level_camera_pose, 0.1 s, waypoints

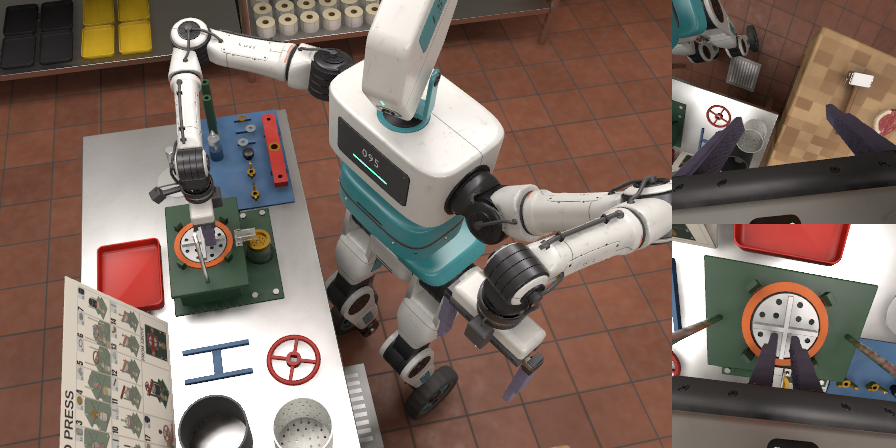R -277 1303 877, 0 100 1, -21 -1 98, 19. L 232 971 427, 0 100 0, 64 0 -77, 128. Base. Camera 1409, 1 82 57, 100 -1 0
R431826469500600501479499598019 L558743357500600500564500423128 B500500500

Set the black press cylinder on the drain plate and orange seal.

R431810469500600501480499598020
